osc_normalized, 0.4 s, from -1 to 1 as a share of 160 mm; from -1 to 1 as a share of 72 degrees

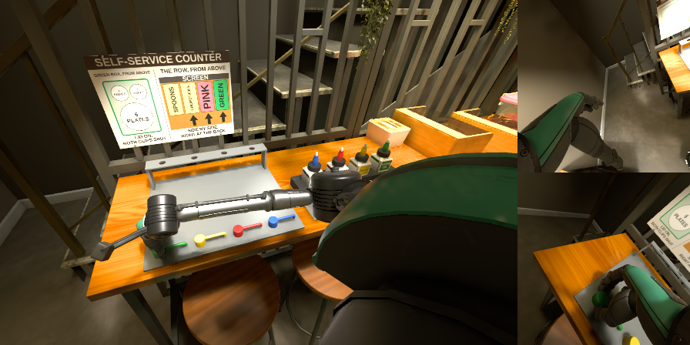R 486 -123 28, 0 0 -100, 100 -3 0, 28, tips 15 26 124, 24 68 125, 6 69 125, -9 40 66, -21 39 60. L 325 375 537, 0 0 -100, -100 0 0, 96, tips 15 12 123, 21 -106 124, 4 -106 125, -13 -107 122, -28 -104 102. Base. Head -45 36. Camera 67 -62 523, 57 -57 -59, -71 -71 1

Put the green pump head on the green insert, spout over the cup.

[0.000, -0.001, -0.003, 0.000, 0.000, 0.000, 0.81, 0.001, -0.009, 0.001, 0.002, 0.002, 0.002, 0.000, -0.035, 0.007, 0.000, 0.000, 0.000, 0.000, 0.000, 0.000, 0.000, 0.000, 0.000, 0.000, 0.000, 0.000, -1.00, 0.000, 0.000, 0.000, 0.000, 0.000, 0.000, 0.000, 0.000, 0.000, 0.000, 0.000, 0.000, 0.000, 0.000, 0.000, 0.000, 0.000, 0.000, 0.000, 0.000]
